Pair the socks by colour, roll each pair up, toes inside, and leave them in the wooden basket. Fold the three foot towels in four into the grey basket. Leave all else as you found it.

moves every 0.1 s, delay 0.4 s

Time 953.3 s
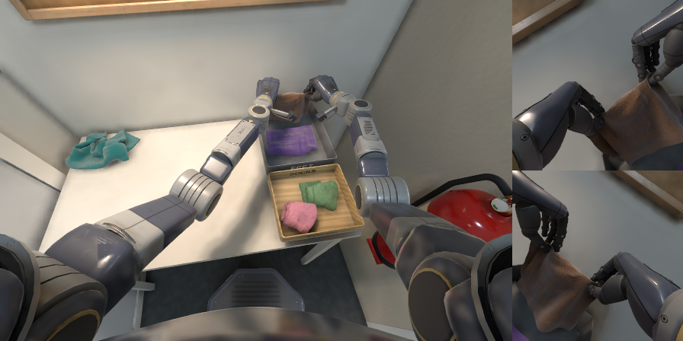C558 R549632420469572562468431565002t519535624i523553627m504552626r487547621l472549609e568606295 L516632417515573567484568429003t512466624i521448626m504448628r488452622l473451609e466604296 E500558

R501507484497500499500 L500506482497500501500
R500507485496500498500 L500506484496500501500
R500507486496500498500 L500507486495500501500
R500506486496500497500 L500507486495500501500
R501507486495500497500 L500507486495501501500
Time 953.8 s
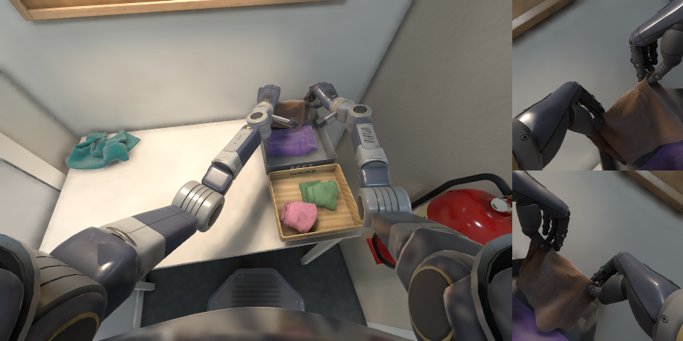C558 R550637414471576557466436569002t519535625i523553626m504552626r487547621l472549609e570610291 L517637411514577563483564425003t512467624i521449626m504448628r488452622l473451609e467609291 E500558

R501507487495500498500 L500507487495501501500
R500507488496500498500 L500507488496500501500
R500506489497500498500 L500506489496500501500
R500504491497500498500 L500506491496501501500
R500503492 L500503494
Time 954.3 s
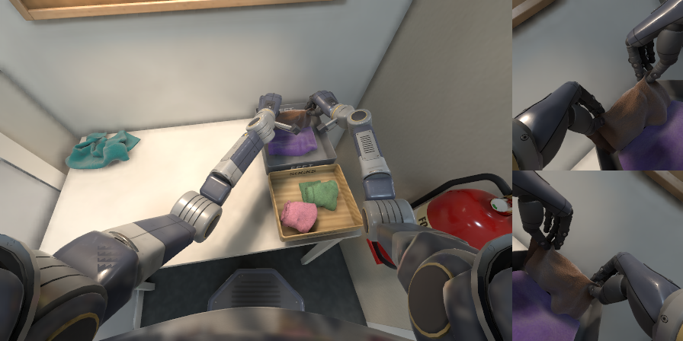C558 R551641406475582551464443574002t519535625i523553626m504552626r487547621l472549609e573614285 L517641403513582555481557420003t512467624i521449626m504448628r488452622l473451609e465614287 E500558

R500502495499500499500 L499501496499500500500
hold
hold
L499499499
R499498499
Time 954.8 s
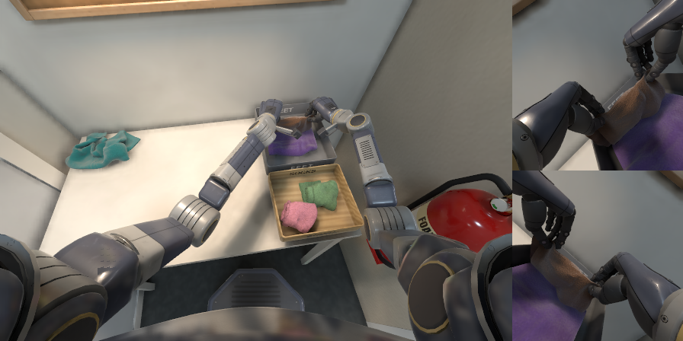C558 R551645402477585546462448577002t519535625i523553626m504551625r487547621l472549609e574616282 L518645399512586550480552417003t512467624i521449626m504448628r488452622l473451609e464615285 E500558

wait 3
R500501496499500500500 L499501496499500500500
R501503493497500499500 L500504493497500500500
R501506490496500498500 L501506489496500501500
R501508488496500498500 L502508487495500502500
R501509486495500497500t499520493 L502510485494500502500
R502510485494500497500i497487495 L502510485494500501500
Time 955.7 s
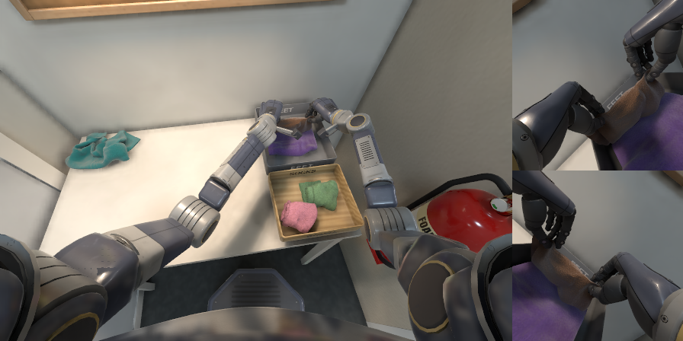C558 R551645401477586546462449577002t519535625i523553626m504551625r487547621l472549609e574617281 L518645399512586549480551416003t512467624i521449626m504448627r488452622l473451609e464616285 E500558

R502511485494499497500m501494498e505501495 L502511485494500501500
R502511485494499497500e505501495 L502511485494500501500
R503511486495500497500i499486495e502502495 L502511485494500502500
R502511486495500497500 L502511485494500502500
R502511485494500497500m500495497 L502511485494501501500
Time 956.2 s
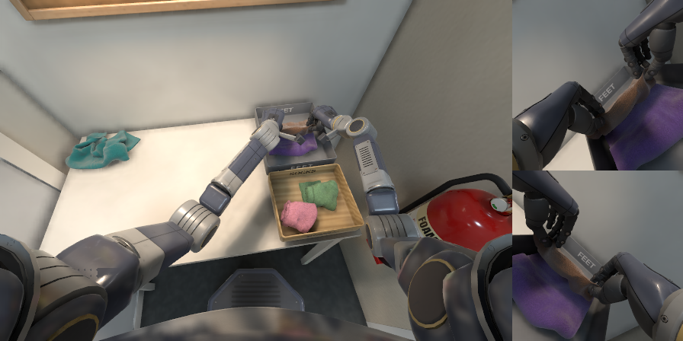C558 R553651394481591537460459582002t518534625i521553626m504551625r487547621l472549609e575618278 L520651391510591540479541411003t513467624i521449626m504448627r488453622l473451609e464617283 E500558

R502511485494500497500t499521493 L501512485494501501500
R501511486495500497500 L501511486494500501500
R501509487496500498500 L501510487495500502500
R501508489496500498500 L501508490496501501500
R501506493 L500506492497501501500
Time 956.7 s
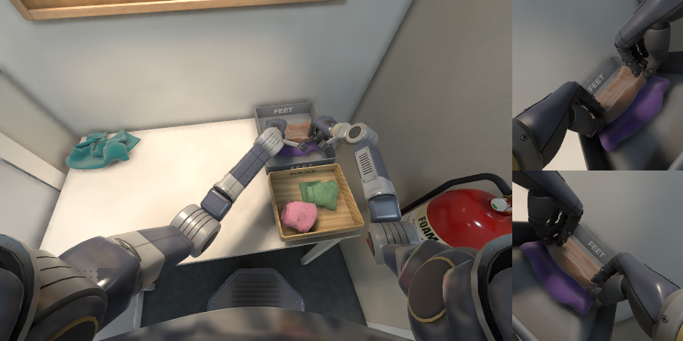C558 R554657387486595528458469585002t518534625i521552626m504550626r487547621l472549609e576620274 L521657384507595530477531408003t513467624i521449626m504448627r488453622l473451609e464618281 E500558

R500502496499500499500 L499503496
R500500498 L499501498
hold
hold
hold
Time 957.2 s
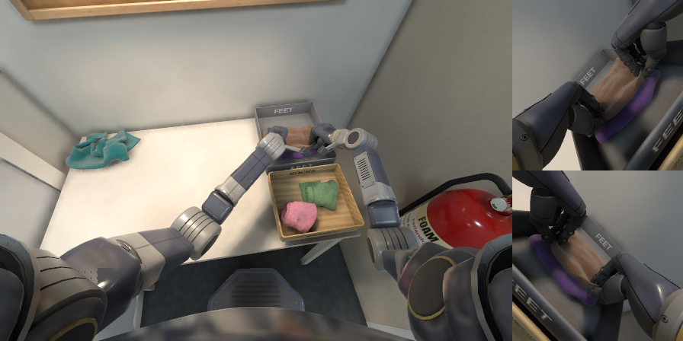C558 R555663381489597521457477587002t518534625i521552626m504550625r487547621l472549609e575622271 L523663378505597522476522406003t514467625i521449626m504448627r488453622l473451609e464619279 E500558

hold
R500500498
Rt499516494i499492497m500499499r500504501l499504500 L499500498t503485495i500507497m500505496r499496500l499496500
R500500497t498504498i500505500m500509500r500511501l498513501 L499500497t502497498i500494500m500493499r499486501l498490501
Rt498493499i500515500m500517500r500519501l499520501 L499500497t501507500i500485500m500484499r499481501l499480500
R500500497t498491499i500517499r500515500l500515500 L499499497t501510500i499484500m500487498r500483500
R499500497t499490500i500516497m500511500r501509499l501507499 L500499497t500511501i500486499m500488499r501490499
R499499497t499495500i500512497m500505500r500507499l501505499 Lt500505500i500494499m500495500r501495499l501494499
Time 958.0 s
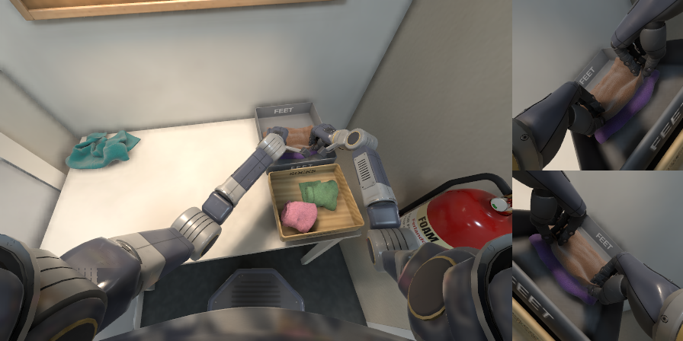C558 R555663380490597520457477587003t517533625i521552626m504551625r487548621l472550609e575622271 L523663377505597522476522406003t514467625i521448626m504448627r487452622l473451609e464619279 E500558

R499499498t500499500i500504500m500502500r500505500 L499499498t500501500i500499500
Ri500499501 Ll501498500
Ri500497501
Li500501500
hold
